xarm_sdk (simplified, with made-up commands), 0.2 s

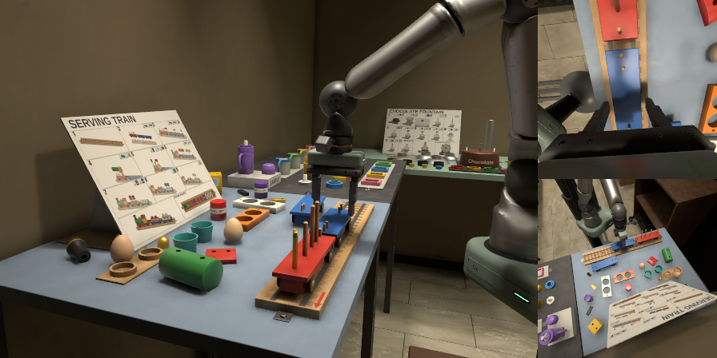R 465 -56 80, 1 0 -100, 86 -51 0, 63. Camera 742 759 318, -16 -97 -20, -99 16 1
arm.set_servo_cartesian([465.1, -56.1, 80.5, 179.8, -0.2, 59.4])
arm.set_gripper_position(489)

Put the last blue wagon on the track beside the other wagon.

arm.set_servo_cartesian([465.7, -83.4, 116.5, 180.0, -0.2, 60.1])
arm.set_gripper_position(551)
